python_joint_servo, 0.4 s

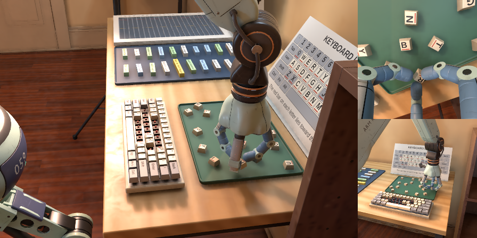R joints 12 35 94 3 41 41, 497 -109 26, 0 0 -100, 57 -82 0, 16, tips 0 -16 131, 14 7 132, -15 7 132. Torso joints 211. Base. Camera 325 -637 480, 8 83 -55, 100 -9 1
arm.servo_j([0.206, 0.607, 1.647, 0.059, 0.717, 0.712])
arm.gripper.move(0.016)
arm.move_thumb(0.000, -0.016, 0.131)
arm.move_index(0.014, 0.007, 0.132)
arm.move_middle(-0.015, 0.007, 0.132)
torso.move(0.211)
base.move(0.000, 0.000, 0.000)

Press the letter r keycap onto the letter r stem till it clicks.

arm.servo_j([0.162, 0.466, 1.788, 0.047, 0.716, 0.232])
arm.gripper.move(0.001)
arm.move_index(0.010, 0.006, 0.130)
arm.move_middle(-0.010, 0.006, 0.130)
